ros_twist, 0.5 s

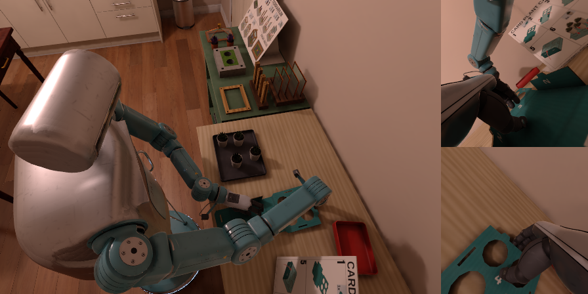R 638 -232 24, -27 9 -96, 94 -18 -29, 46, tips 15 16 125, 21 77 126, 4 77 125. L 435 -179 28, 47 -36 -81, -65 48 -59, 29, tips 15 -25 124, 21 -69 125, 4 -69 125. Base. Camera 220 -385 917, 21 50 -84, 91 -42 -2

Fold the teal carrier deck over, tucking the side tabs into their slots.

right_twist: {linear: {x: -0.038, y: 0.005, z: 0.035}, angular: {x: 0.20, y: -0.26, z: -0.06}}
right_gripper: {position: 0.046}
right_thumb: {thumb_x: 0.000, thumb_y: 0.000, thumb_z: 0.000}
right_index: {index_x: 0.000, index_y: 0.000, index_z: 0.000}
right_middle: {middle_x: 0.000, middle_y: 0.000, middle_z: 0.000}
left_twist: {linear: {x: 0.000, y: 0.000, z: 0.000}, angular: {x: 0.00, y: 0.00, z: 0.00}}
left_gripper: {position: 0.046}
left_thumb: {thumb_x: 0.000, thumb_y: 0.000, thumb_z: 0.000}
left_index: {index_x: 0.000, index_y: 0.000, index_z: 0.000}
left_middle: {middle_x: 0.000, middle_y: 0.000, middle_z: 0.000}
cmd_vel: {linear: {x: 0.000, y: 0.000}, angular: {z: 0.000}}
